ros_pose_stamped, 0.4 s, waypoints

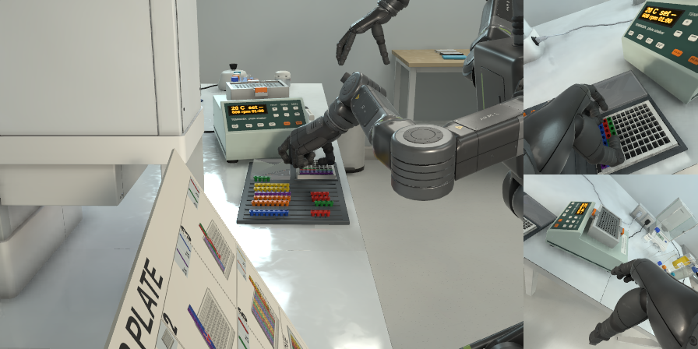R 344 -343 1059, 0 0 -100, 100 0 0, 96, tips 15 -12 123, 21 106 124, 4 106 125, -13 107 122, -28 104 102. L 500 4 877, 0 -39 -92, -100 -1 0, 29, tips 16 -16 107, 16 -77 107, 6 -43 74, -10 -40 66, -22 -39 59. Base. Camera 538 1297 1280, 5 -95 -31, -100 -4 -1
right_pose: {position: {x: 0.3438, y: -0.3433, z: 1.0595}, orientation: {x: -0.707, y: -0.707, z: 0.000, w: 0.001}}
right_gripper: {position: 0.0960}
right_thumb: {thumb_x: 0.0150, thumb_y: -0.0120, thumb_z: 0.1231}
right_index: {index_x: 0.0211, index_y: 0.1056, index_z: 0.1242}
right_middle: {middle_x: 0.0040, middle_y: 0.1063, middle_z: 0.1253}
right_ring: {ring_x: -0.0125, ring_y: 0.1067, ring_z: 0.1216}
right_little: {little_x: -0.0281, little_y: 0.1044, little_z: 0.1022}
left_pose: {position: {x: 0.5000, y: 0.0042, z: 0.8771}, orientation: {x: 0.696, y: -0.690, z: 0.141, w: 0.140}}
left_gripper: {position: 0.0287}
left_thumb: {thumb_x: 0.0155, thumb_y: -0.0164, thumb_z: 0.1067}
left_index: {index_x: 0.0161, index_y: -0.0769, index_z: 0.1073}
left_middle: {middle_x: 0.0063, middle_y: -0.0434, middle_z: 0.0744}
left_ring: {ring_x: -0.0099, ring_y: -0.0404, ring_z: 0.0662}
left_little: {little_x: -0.0216, little_y: -0.0391, little_z: 0.0592}
base: {forward: 0.0000, left: 0.0000, turn_left: 0.000}

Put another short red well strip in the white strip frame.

right_pose: {position: {x: 0.3438, y: -0.3433, z: 1.0594}, orientation: {x: -0.707, y: -0.707, z: -0.001, w: 0.001}}
right_thumb: {thumb_x: 0.0149, thumb_y: -0.0120, thumb_z: 0.1231}
left_pose: {position: {x: 0.5002, y: 0.0088, z: 0.8863}, orientation: {x: 0.704, y: -0.710, z: 0.009, w: 0.007}}
left_gripper: {position: 0.0274}
left_thumb: {thumb_x: 0.0157, thumb_y: -0.0177, thumb_z: 0.1062}
left_index: {index_x: 0.0161, index_y: -0.0775, index_z: 0.1073}
left_middle: {middle_x: 0.0063, middle_y: -0.0434, middle_z: 0.0745}
left_ring: {ring_x: -0.0100, ring_y: -0.0405, ring_z: 0.0656}
left_little: {little_x: -0.0213, little_y: -0.0391, little_z: 0.0593}
